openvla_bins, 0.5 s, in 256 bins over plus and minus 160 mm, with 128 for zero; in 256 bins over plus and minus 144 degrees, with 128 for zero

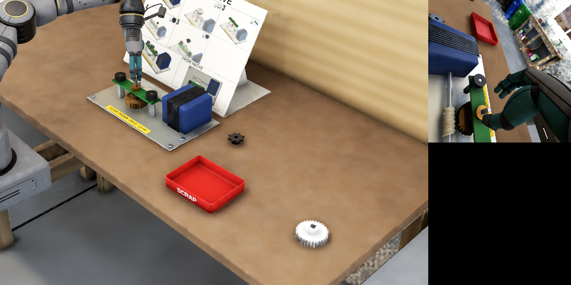R -200 -186 1862, -2 81 59, 0 59 -81, 40, tips 13 13 104, 20 66 105, 5 65 105. Base. Camera 1058, 2 -81 -58

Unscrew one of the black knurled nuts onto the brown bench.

99 111 150 128 130 130 127 128 128 128 128 128 128 128 128 128 128 128 128
